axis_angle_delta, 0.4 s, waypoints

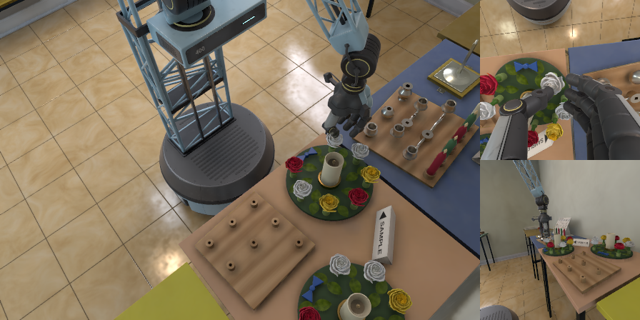R 638 107 921, 0 -1 -100, 18 98 -1, 19, tips 0 -24 178, 30 18 178, 0 18 178, -30 18 178. Camera 998 -501 1825, -45 29 -84, 65 76 -9

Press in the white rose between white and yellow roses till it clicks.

position: 7.0 2.2 0.6; rotation: 0.80 -0.60 -0.01 0.9; gripper: 1.7; thumb: 0.0 0.2 -0.1; index: 0.0 0.0 0.0; middle: 0.0 0.0 0.1; ring: 0.0 0.0 0.0
